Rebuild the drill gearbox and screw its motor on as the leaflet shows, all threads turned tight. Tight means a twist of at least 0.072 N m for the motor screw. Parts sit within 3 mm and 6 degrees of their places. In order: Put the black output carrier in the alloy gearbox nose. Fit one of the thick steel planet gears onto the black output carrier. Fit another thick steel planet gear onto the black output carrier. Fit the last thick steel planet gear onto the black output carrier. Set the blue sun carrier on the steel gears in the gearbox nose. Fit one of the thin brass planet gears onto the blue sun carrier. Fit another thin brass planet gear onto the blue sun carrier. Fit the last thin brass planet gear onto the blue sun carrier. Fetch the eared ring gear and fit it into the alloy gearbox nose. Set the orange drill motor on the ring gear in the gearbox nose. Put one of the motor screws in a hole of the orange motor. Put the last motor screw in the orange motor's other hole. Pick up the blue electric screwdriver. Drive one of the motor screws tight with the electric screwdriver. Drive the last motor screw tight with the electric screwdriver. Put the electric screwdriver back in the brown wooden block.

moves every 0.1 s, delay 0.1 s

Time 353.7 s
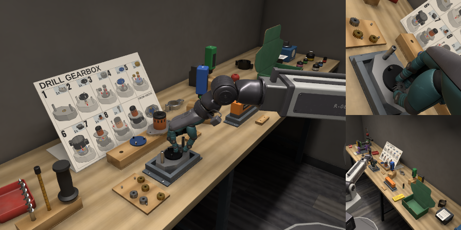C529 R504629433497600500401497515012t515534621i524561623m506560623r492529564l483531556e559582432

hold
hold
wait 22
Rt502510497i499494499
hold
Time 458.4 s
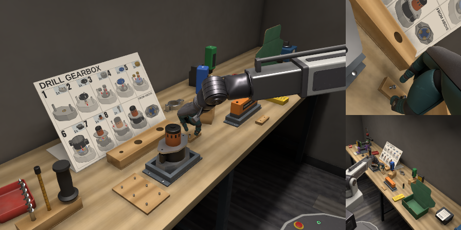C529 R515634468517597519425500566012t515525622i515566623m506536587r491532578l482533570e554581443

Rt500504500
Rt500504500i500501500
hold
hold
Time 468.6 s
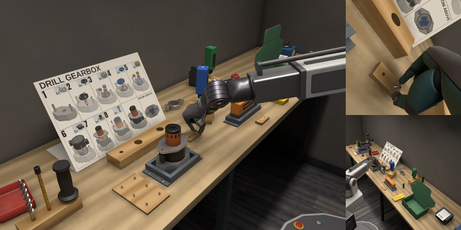C529 R520638474523594526425500566004t515531622i516564622m506536587r492531578l482532570e556584446

hold
R500501500
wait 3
Rt500504500i500502500
Rt500505500i500501500
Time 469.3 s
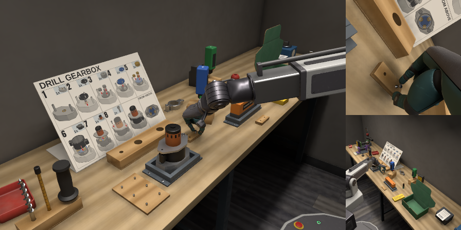C529 R520638474523594526425500566004t515531622i516564622m506536587r492531578l482532570e557585446

Rt500505500
Rt500504500i500501500
Rt500504500
Rt500504500
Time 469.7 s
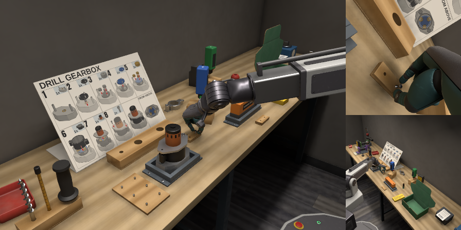C529 R520638474523594526425500566000t515537622i516565622m506536587r492531578l482532570e557585446

Rt500504500i499505501
Rt500504500i500506501
Rt500504500
Rt500501499i500498500
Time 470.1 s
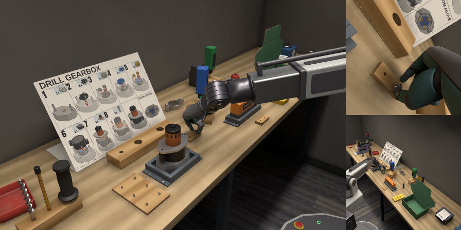C529 R520638474523594526425500566000t515539622i515570623m506537587r492531578l482532570e557585446

Rt500506498i500492499m500499497r500499497l501500498
Ri500492499m500498496r500499496l501499497
Rt500505498m500498496r500499496l501499496
Rt499499500i500502500m500500501r499501501l500501502
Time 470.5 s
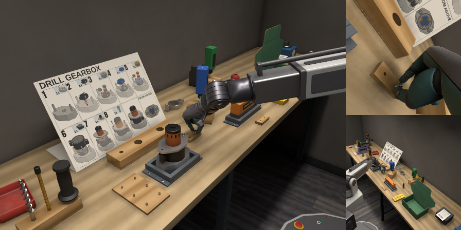C529 R520638474523594526425500566000t516542622i515565623m506537586r492531577l482532569e557585446

hold
Rt500504498i500498500m500499499r500500501l500501502
Ri500496500m500498496r500499496l501499497
hold
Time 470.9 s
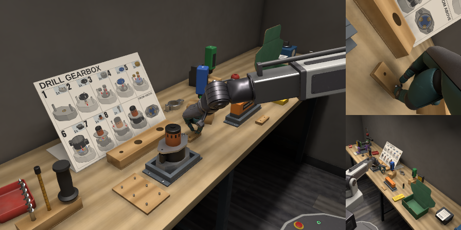C529 R520638474523594526425500566000t515540622i515566623m506537586r491532578l482532569e557585446

Rt500504499m500498496r500499496l501499496
Rt500505499i501496500m500498496r500499496l501500496
Rt500506499m500498496r500499496
R500498501m501498496r500499496l501500497
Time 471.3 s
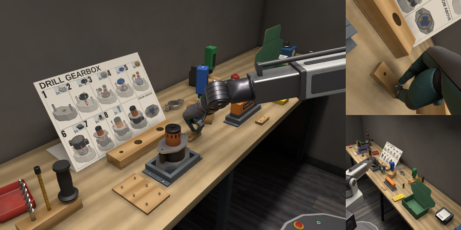C529 R520638474523594526425500566000t516542621i516563622m506535583r491530573l482531565e557585446

R500494501t500508498i500496499m501499496r500499496
R500486501m501499496
R500476501m500499496r500500497
R499465501501500500500
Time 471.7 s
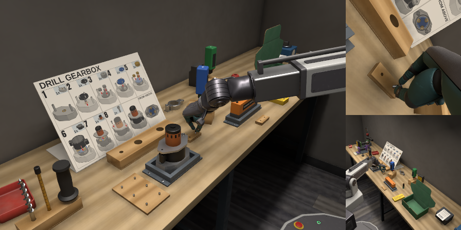C529 R521635474523594526425500566000t516542622i516563622m507535581r492529569l483531561e557582446

R499456501
R499451500
R498449496501500499500
R493451489
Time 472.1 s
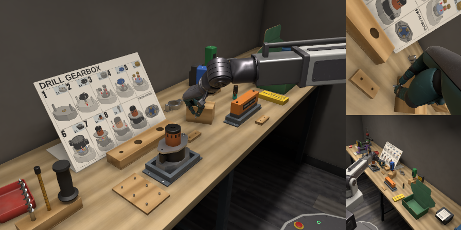C529 R520617474523594527425500566000t516543622i516563622m506535579r492529569l483531561e557567445

R487456479
R482466470
R478478461501500499500
R475489457
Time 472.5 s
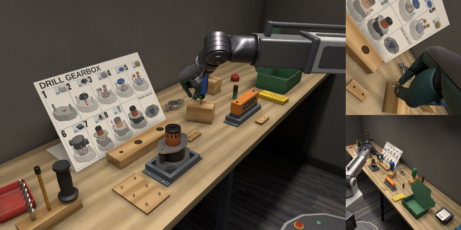C529 R515599465523593527425500566000t516543622i516563622m506535579r492529569l483531561e552552438

R474495455
R474499455
R474501455500500500500
R474505456
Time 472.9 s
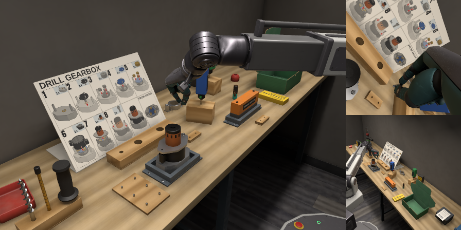C529 R505596445524593529425499566000t516543622i516563622m506535579r492529569l483531561e540549420

R475511457500500499500
R478518462
R483526471500500500500
R489530481
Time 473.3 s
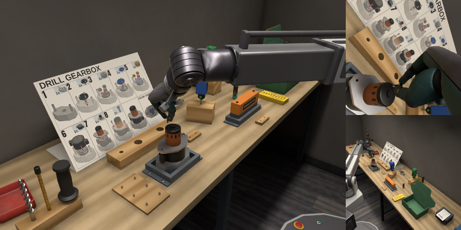C529 R494600427525592529425500566000t516543622i516563622m506535579r492529569l483531561e529553403

R494530489500500500500
R497525496
R498519500
R499511501
